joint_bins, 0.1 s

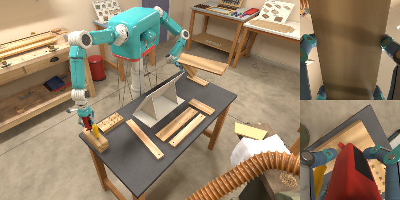R joints 52 112 -128 85 -31 29 33, 89 -731 168, 0 0 -100, 6 100 0, 56, tips 0 -34 123, 34 0 123, 0 35 123, -34 0 123. L joints 47 32 -95 108 -65 -76 33, 437 37 285, 88 -42 22, 46 87 -17, 108, tips 0 60 124, 61 0 124, 0 -61 124, -60 0 124. Torso joints 596. Base. Camera 811 -1255 1033, -36 67 -65, 88 48 1

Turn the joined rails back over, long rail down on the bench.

127 142 142 135 112 141 139 117 128 128 128 128 128 128 128 128 128 128 128 128 134 133 124 132 122 131 114 188 128 128 128 128 128 128 128 128 128 128 128 128 128 128 128 128
